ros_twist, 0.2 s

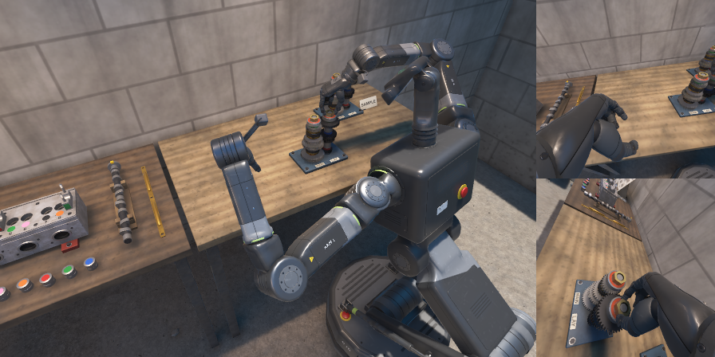R 462 -15 203, 0 0 -100, 67 75 0, 13, tips 14 27 124, 19 65 125, 7 44 69, -10 40 61, -21 40 55. L 348 415 255, 0 -50 -87, -100 0 0, 27, tips 15 -18 124, 15 -76 125, 7 -43 74, -10 -40 66, -21 -39 59. Base. Camera -270 781 842, 61 -42 -67, -60 -80 -5

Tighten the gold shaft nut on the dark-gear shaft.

right_twist: {linear: {x: 0.000, y: -0.002, z: 0.001}, angular: {x: 0.00, y: 0.01, z: -0.56}}
right_gripper: {position: 0.001}
right_thumb: {thumb_x: -0.001, thumb_y: -0.010, thumb_z: 0.005}
right_index: {index_x: -0.002, index_y: 0.006, index_z: 0.007}
right_middle: {middle_x: 0.000, middle_y: 0.000, middle_z: -0.014}
right_ring: {ring_x: 0.000, ring_y: 0.000, ring_z: -0.005}
right_little: {little_x: -0.003, little_y: -0.004, little_z: -0.006}
left_twist: {linear: {x: 0.000, y: 0.000, z: 0.000}, angular: {x: 0.00, y: 0.00, z: 0.00}}
left_gripper: {position: 0.027}
left_thumb: {thumb_x: 0.000, thumb_y: 0.000, thumb_z: 0.000}
left_index: {index_x: 0.000, index_y: 0.000, index_z: 0.000}
left_middle: {middle_x: 0.000, middle_y: 0.000, middle_z: 0.000}
left_ring: {ring_x: 0.000, ring_y: 0.000, ring_z: 0.000}
left_little: {little_x: 0.000, little_y: 0.000, little_z: 0.000}
cmd_vel: {linear: {x: 0.000, y: 0.000}, angular: {z: 0.00}}
